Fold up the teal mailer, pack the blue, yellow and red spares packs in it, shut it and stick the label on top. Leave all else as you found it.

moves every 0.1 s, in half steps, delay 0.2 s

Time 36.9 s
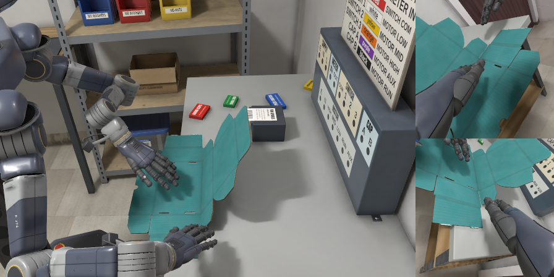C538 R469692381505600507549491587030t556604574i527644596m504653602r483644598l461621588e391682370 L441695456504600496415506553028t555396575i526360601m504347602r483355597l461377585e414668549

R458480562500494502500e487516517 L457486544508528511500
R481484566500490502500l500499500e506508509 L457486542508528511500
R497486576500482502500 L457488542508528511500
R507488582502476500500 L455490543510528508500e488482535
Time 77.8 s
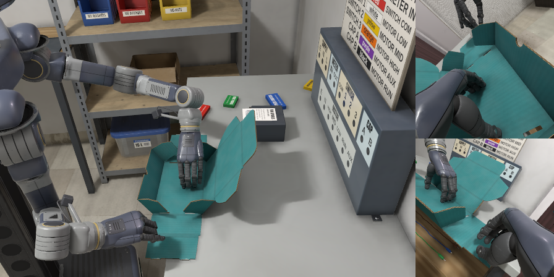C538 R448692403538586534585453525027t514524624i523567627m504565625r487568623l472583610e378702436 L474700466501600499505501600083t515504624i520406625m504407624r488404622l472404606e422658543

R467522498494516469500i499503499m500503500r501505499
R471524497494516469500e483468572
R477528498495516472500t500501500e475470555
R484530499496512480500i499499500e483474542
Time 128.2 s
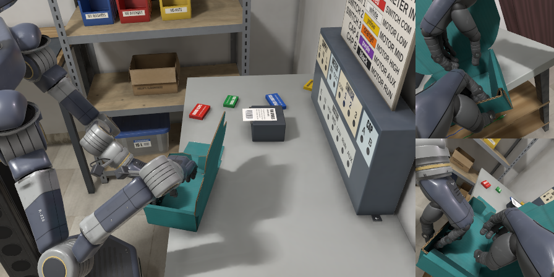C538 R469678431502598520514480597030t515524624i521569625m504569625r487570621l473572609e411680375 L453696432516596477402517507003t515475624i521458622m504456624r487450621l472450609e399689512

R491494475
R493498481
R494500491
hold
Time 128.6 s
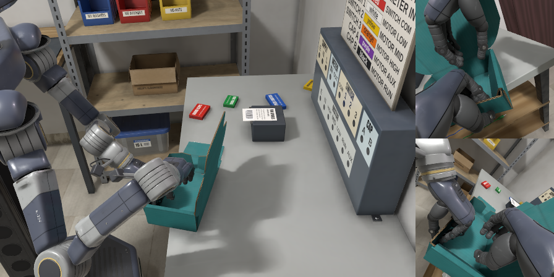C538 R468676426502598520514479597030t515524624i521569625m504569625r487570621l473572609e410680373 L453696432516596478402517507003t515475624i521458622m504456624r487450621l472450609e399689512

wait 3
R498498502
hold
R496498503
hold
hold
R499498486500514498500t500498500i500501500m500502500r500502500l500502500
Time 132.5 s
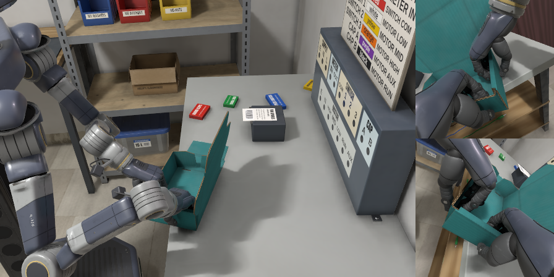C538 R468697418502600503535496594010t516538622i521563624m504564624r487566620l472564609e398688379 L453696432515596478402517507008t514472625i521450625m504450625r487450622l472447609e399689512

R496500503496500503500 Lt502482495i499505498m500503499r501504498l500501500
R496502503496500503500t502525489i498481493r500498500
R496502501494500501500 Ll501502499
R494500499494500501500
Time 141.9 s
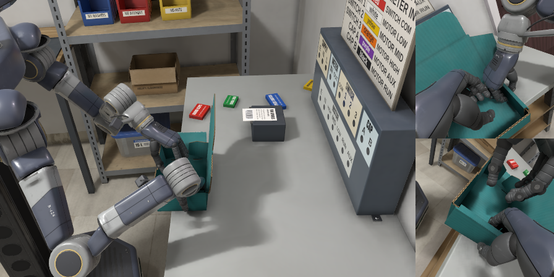C538 R474700432500600496503504600007t516539622i521561625m504562624r488563621l473562609e415681379 L467679450507597477402512519025t515473625i521433625m504433625r488432622l473431609e409682521

L529546503514492510500
L520560498509494506500
L514568498505496505500
L506560497
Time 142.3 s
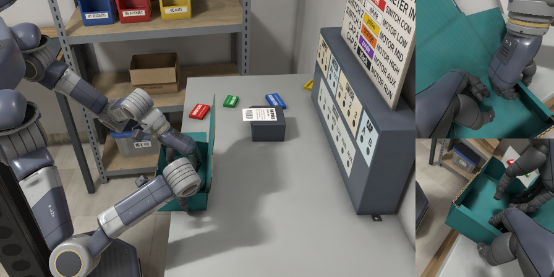C538 R474700432500600496503504600007t516539622i521561625m504562624r488563621l473562609e415681379 L474689452500599489401501513024t515473625i521433625m504433625r488433622l473431609e411679518

L500548498e487514508
L498538500
L500528500
L496528501
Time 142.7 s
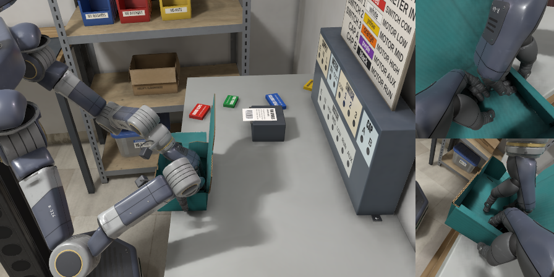C538 R474700432500600496503504600007t516539622i521561625m504562624r488563621l473562609e415681379 L475700451499599489401501513024t515473625i521433625m504435624r488433622l473431609e408682520

L496534501
L496536501
Lm500498502
R500502500504500501500 Lm500497502
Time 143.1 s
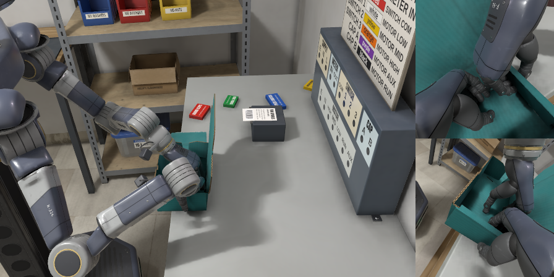C538 R474700432501600496503504600007t515539622i520561625m504562624r488563621l473562609e415681379 L475700451500599489401501513024t515473624i521433625m504435624r488433622l473431609e408682519

R500498498510500500500
R500492498514500499500t503525488m501494497r500497499
R500488500514500499500t503526488i500481493m501492497 Lt501498500m500496503
R500484500514500499500 Lm500495503
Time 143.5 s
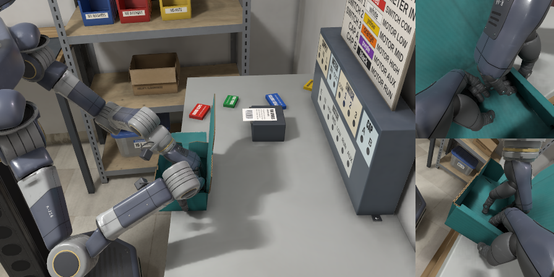C538 R474699432500600502503498600008t515539622i520561625m504563624r488563621l473563609e414682379 L475700451499599489401501513024t515474624i521433625m504436624r488433622l473431609e408682519

R500480500514500499500t503527487i499480492l500499500
R498476498514500499500t503529486m500492497 Lt501497500m500494503
R498476498514500499500 Lt501498500i500501500m500496502
R500482500t504531485 Lt501494499i500503499m500498501
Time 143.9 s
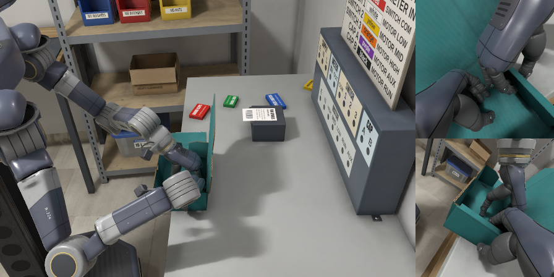C538 R474698433500599513503487599007t515538623i521560625m504561624r487562621l473562609e412684380 L475700451499599489401501513025t515474624i521433625m504436624r488433622l473431609e409682519

R500484500 Lt501490498i499505499m500500501
Lt501487497i499506498m500501500
Lt502486497m500502500
hold
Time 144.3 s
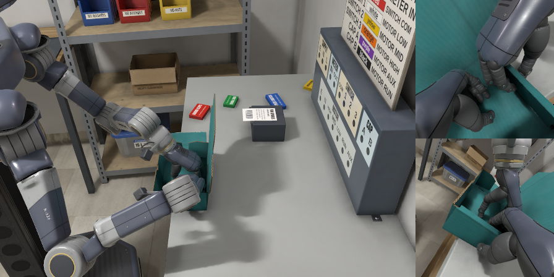C538 R474697432500599516503484599007t514538624i521560625m504561625r487562621l473563609e412684380 L475700451499599489401501513022t515474624i521438624m504435624r488433622l473431609e408682519

hold
R498494502496500499500
R498502502490500500500 Lt500498500i500499501m500499502
R499506504488502500500 Lt499502501i500498501
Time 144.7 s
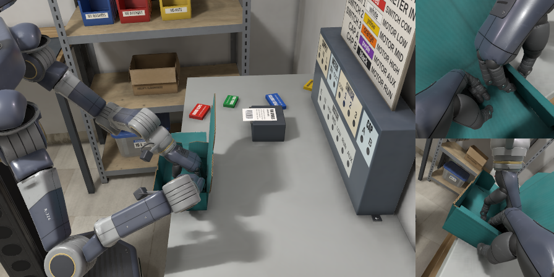C538 R474697432500599515502485599007t515538623i521560625m504561624r487562621l473563609e412684380 L476700451501599490401502513008t516462621i520441623m504438622r488435620l473431609e408682519

R499512504488502500500 Lt499505502i501497502m500497503
R499516504488500500500 Lt499506502i501496501
R499522506486500501500 Lt499507502i501495501
R499528506484500503500 Lt499508502i500495501
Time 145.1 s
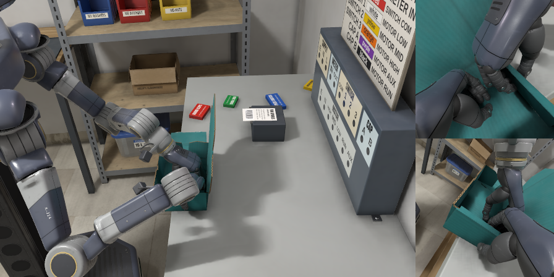C538 R474698432501600506503494600006t514539623i521559625m504560624r488561620l473562609e413683379 L476700451502599489401503513008t516462622i521440624m504438622r488435621l473431609e408683520

R501532506486500502500e506496497 Lm500497502
R501532504491498504500 Lt499508502i500496501
Lt499508502
hold
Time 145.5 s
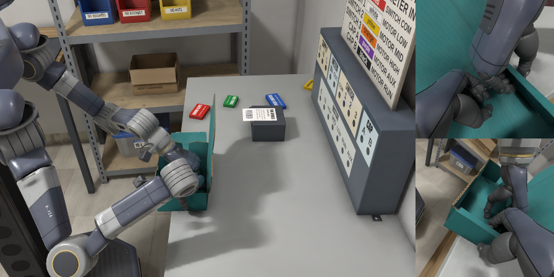C538 R474698433502600498503501600005t514539623i521558624m504559623r488560620l473562609e415681378 L475700451502599489401503513011t516463622i521438624m504437623r488434621l473431609e408683520

hold
R501538504494500503500 Lt499507502
R501544504491500504500 Lt499506502i500498501
Lt499505502
hold
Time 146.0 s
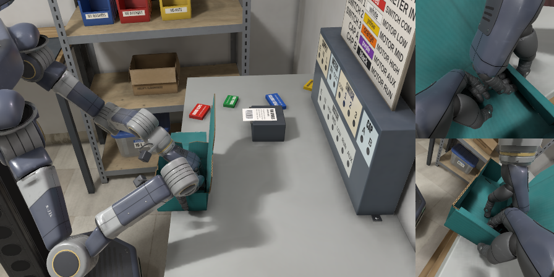C538 R474700433502600496503503600005t514539623i521558624m504559623r488560620l473562609e415681378 L475700451502599489401503513011t516463622i521438624m504437623r488434621l473431609e408683520

Lt499506502
Lt499507502m500498502
Rt504527487i499484495m500495499 Li500497501
R498520502t504523490i499487496m500496499 Lt499508502
R498510502t503519492i499489497m500498500r500500501
R500500502t503517494i500490497r500501501
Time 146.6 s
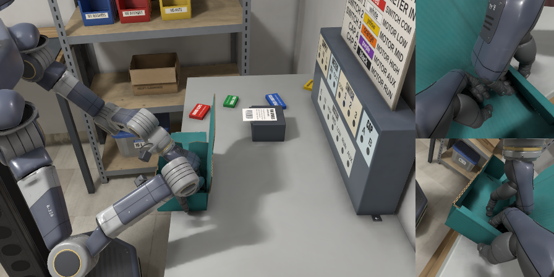C538 R474700433501600495503505600005t514538623i521558625m504559623r488560620l473562609e416681379 L475700451502599489401503513011t516463622i521438624m504437623r488434621l473431609e408683520

R498490502t503516494i500491497m500498500 Li500496501
R498480502t502515495i500491497r500499500 Lt499508502
R498472502t502514495m500498499 L492532503
R498478500t502513495i500491497
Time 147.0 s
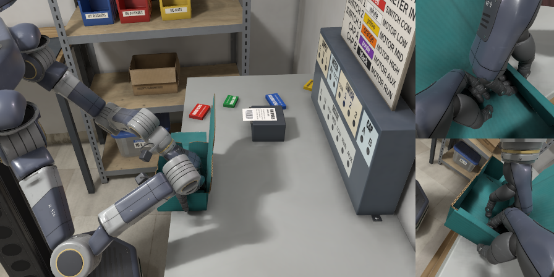C538 R474698433500600494503506600008t515537624i521559626m504560625r488561621l473562609e417680378 L476700451501599489401503513011t516464622i521439624m504438623r488435621l473431609e408683520

Ri500492497 Lt499506502i500496501
Rt501513496
Rt501512496i499492497
Rt502515494i499490496m500497498 Lt499503502i500500501m500500503r500507501l500508500
R498500502t503526488i499484493m500494497r500498499 Lt500493498i500505499m500502501
R500502502t504531484i499481492m501492496r500497499l500499500 Lt502481493i500512497m500505500
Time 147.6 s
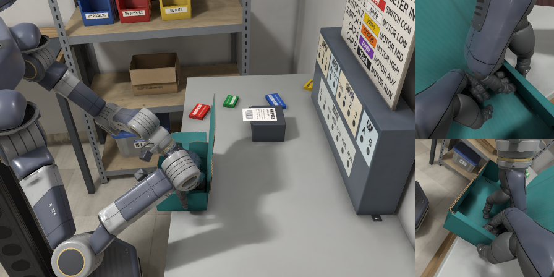C538 R474696433500600494503506600008t515537624i521559626m504560625r488560621l473562609e418679378 L476700451501599489401503513011t516465622i521438624m504438623r488435621l473433609e408682520

R498502502t504531484 Lt503473487i499515494m500506498
R498502502t504530485i498482492 L486526502t502480491i499511496m500506499r500505501l500502500
R499508504r501497499 L485502507i499512496m500505499r500505501l500503500
R499510504t503529485 L487486508i500513495r500506500
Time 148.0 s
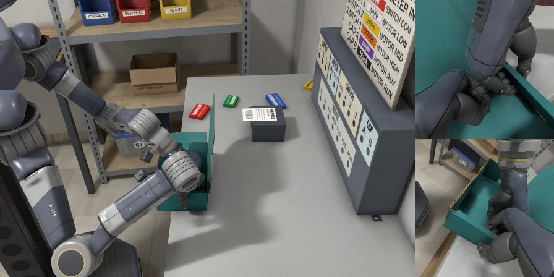C538 R474696433500600494503506600004t515539623i523558625m505559623r487559621l473561609e417679378 L477700451502599490401503513000t516451617i520444623m504445622r488438621l473440609e408682520

R498498502500500500500 L500500500500500500500t503485492i500515494m501504499r500506500l500503500
L504504497i500516494m501505499r500504500l500503500
Lt503484492r500503500
Lm500505499r500502500l500502500
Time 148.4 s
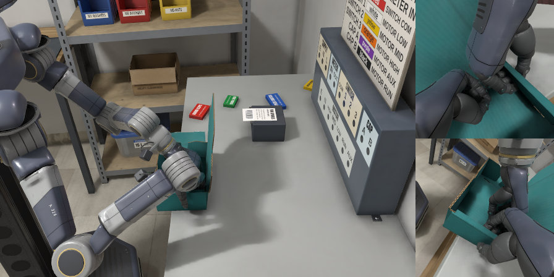C538 R474696433500600495503505600004t516539623i524557625m505559623r488559621l473561609e417679378 L476700452501600491401502513000t515450618i521444624m505447622r488446622l473444609e409682519

Lt503484491m500505498r500502500l500502500
Lt503485491i498515494r500502500l500502500
R498506500i496481492 L498486502498500498500t499514505i500497502m500497502r500501500l500501500
R498514498498500500500 L499466504496500499500t499510505i500501502m500501502r500501500l500501500
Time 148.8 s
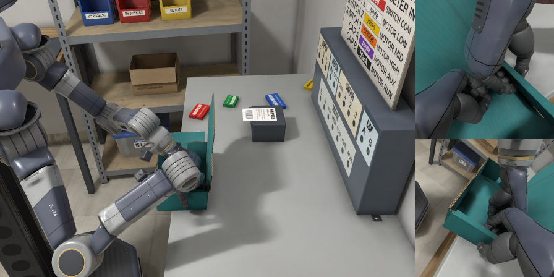C538 R474696433500600495503505600004t516539623i524557625m505559623r488559621l473561609e417679378 L476700452500600491401502513000t516450619i522445625m504448623r488448622l473446609e408682519

R496518499 L480446504493500493500i500503501
R496524499 L458432502491498483500i500505500m500503501
R496528499t504530485i494484493m499494498r500498500 L448436495489496475500t500499500
R498530498 L454448490489498474500t500498500
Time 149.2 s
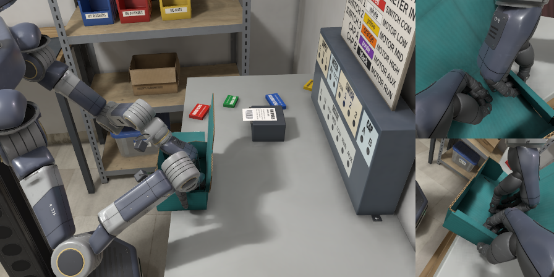C538 R474697433501600495503505600003t516539623i526557625m505558623r488559620l473561609e417680378 L471689452507599486401509512000t515460624i522446626m504449625r488449622l473447609e408683520

L460460481489498472500t500501500i499502499
L467468473486498470500t502488495i499509496m500504497
L471478465484500470500t504475489i498516493m500508496
L476490460487502472500m500507496
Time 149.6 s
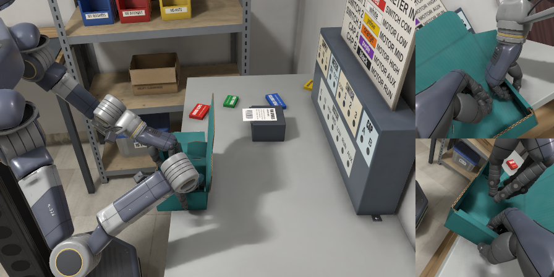C538 R474698433501600495503505600003t514540623i520557625m503559623r488559621l473561609e417680379 L463679448529593477405531508000t515459623i521450625m504450625r488449622l473447609e402688521

L481502451489502475500t502487494i498509496m500503498e479514498
L484512446490502479500t501498499i498504499m500501500e484510493
L491514459493502485500t500504501i499501500m500499501e489508494
Lt500503500
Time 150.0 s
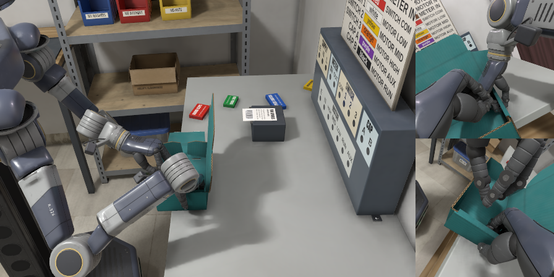C538 R474698433501600495503505600003t514540623i520557625m503558623r488559621l473561609e417680379 L459678437545584469413549506000t514456622i522449626m504451625r488449622l473447609e397691520

L502502498
hold
Lm501501500
Lt501499500m501501499
hold
L506502501
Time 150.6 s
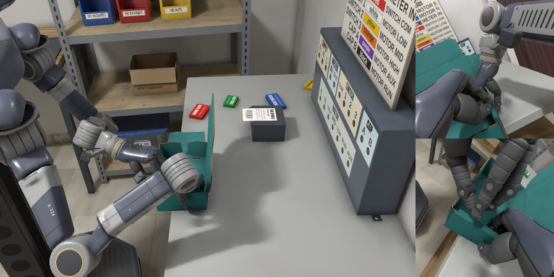C538 R474698433501600495503505600003t514540623i520557625m503558623r488559621l473561609e417680379 L458679434548582468415552506000t514460623i522450626m504451625r488449622l473447609e396691519

hold
Lt501498500i499502499
hold
hold
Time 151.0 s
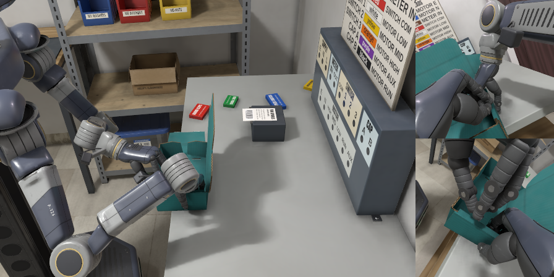C538 R474698433501600495503505600003t514540623i520557625m503558623r488559621l473561609e417680379 L459679435548582468415552506000t514459623i522450626m504451625r488449622l473447609e397691519

L506508499498496500500
L508516501498494500500
L506520499500496500500
L502520500
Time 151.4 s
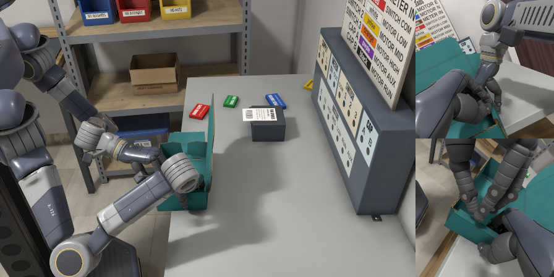C538 R474698433501600495503505600003t514540623i520557625m503559623r488559621l473561609e417680379 L460681435548582468415552503000t514459623i521450625m504450625r488449622l473447609e396692519

L500518500
L502524500t502489496i499509497m500504498
Lt503478489i498516493m500508496
Lt504475486i498520491m500510495
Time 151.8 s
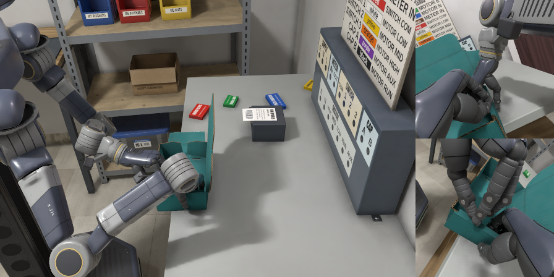C538 R474698433501600495503505600003t514540623i520557625m503559623r488559621l473561609e417680379 L459682434549581468415553503000t515456622i521448626m504450625r488449622l473447609e395692519

L506516501m501509495
Lt503485491i499515493m502506497
L507512503501498504500t502494496i500510496m501503498
L507502505502498512500t500503500i500505499m500501500
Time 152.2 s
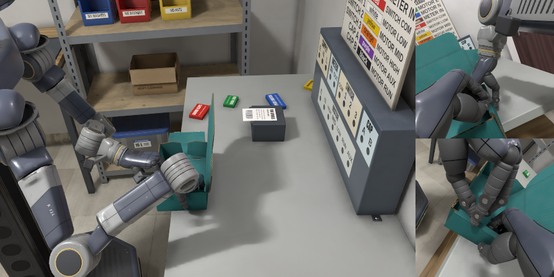C538 R474698433501600495503505600003t514540623i520557625m503559623r488559621l473561609e417680379 L459684434549581468415553503000t515451620i522448626m504451624r488449622l473447609e394693520

L505494507503498516500t498509502i498500500m500499500
L504494509502500512500i499501500
L502500510
L501508508t499504501
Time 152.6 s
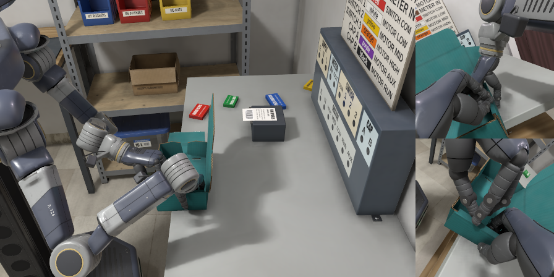C538 R474698433501600495503505600003t514540623i520557625m503559623r488559621l473561609e417680379 L460683436543585469411546503000t515456620i523448626m504451624r488449622l473447609e397691518

L500514502
L500518500t500496499i499504499m500502500
L502524500t501483493i498512495m500506498
L502524500t503473486i497519491m500509496
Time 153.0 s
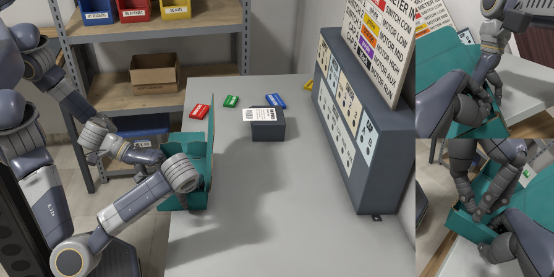C538 R474698433501600495503505600003t514540623i520557625m503559623r488559621l473561609e417680379 L460684437543585469411546503000t514460621i523448626m504450625r488449622l473447609e396692519

Lt502478489i497517492m501507496
Lt500491495i498513494m501504497
Lt500499499i504510497m501502499
Lt499507501i505505499m500499500
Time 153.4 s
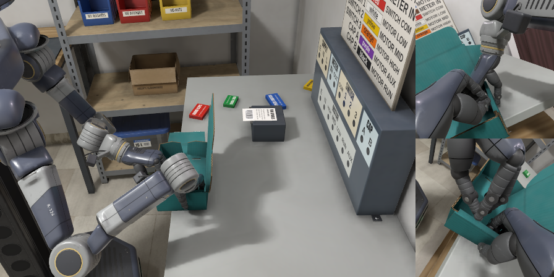C538 R474698433501600495503505600003t514540623i520557625m503559623r488559621l473561609e417680379 L460686437543585469411546503000t514452619i517446626m504452625r488449622l473447609e394693520

L497490496500502502500t498510502i500502499
L497478496i500502500
L499476496
L499482494
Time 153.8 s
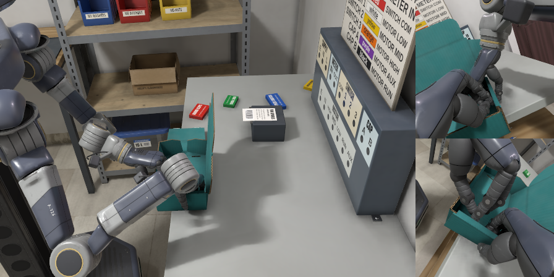C538 R474698433501600495503505600003t514539623i520557625m504558623r488559621l473561609e417680379 L460686437542586470411545503000t514457619i522449626m504451624r488449622l473447609e394693520

L499490492t501489497i499506498m500503499
L501496492t503476491i498514494m501507497
L503502493t500509503i500498501m500499501
L502504498t500508503
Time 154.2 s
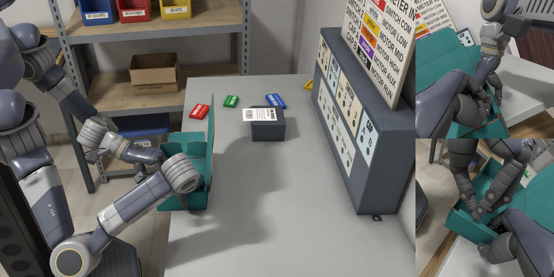C538 R474698433501600495503505600003t514539623i520557625m503558623r488559621l473561609e417680379 L460683436542586469411545503000t513457620i522451625m504451625r488449622l473447609e396691519

L500508500i499496501
L500514500t499505502
L500520500t500506502i499500500
L502524500
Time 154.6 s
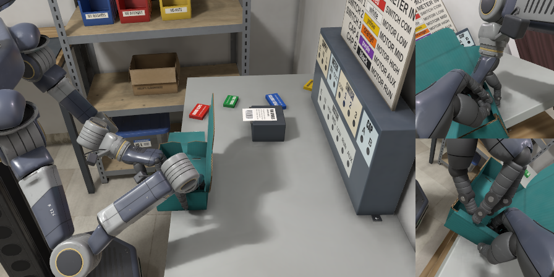C538 R474698433501600494503506600003t514539623i520557625m503558623r488559621l473561609e417680379 L460683436542585469411545503000t514458620i522448626m504450626r488449622l473447609e396691518

L504524497
Lt499508504
Lt500502501i499509497m500503498
Lt502490496i499516493m501507496
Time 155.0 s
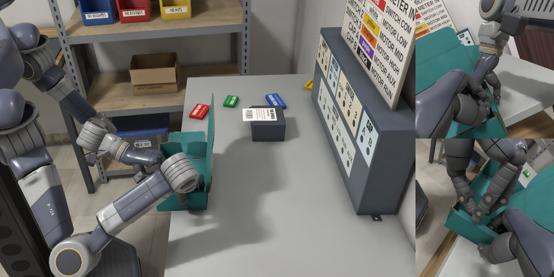C538 R474698433501600494503506600003t514539623i520557625m503558623r488559621l473561609e417680379 L459684436543585468411546503000t515456619i521447626m504450626r488449622l473447609e395692519

L506522499t503481491i498521490m501509495
L506526497t504481491
L504530497i495517492
L504532501t505482491i497518491
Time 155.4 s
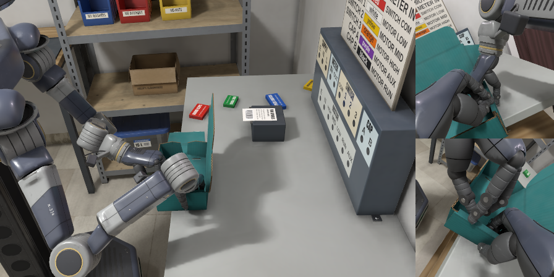C538 R474698433501600494503505600003t514539623i520557625m503558623r488559621l473561609e417680379 L459684435543584468411546503000t514453619i522450625m504451625r488449622l473447609e395692519

hold
L506532501t505482491
hold
L506534501
L506538501
L506544501
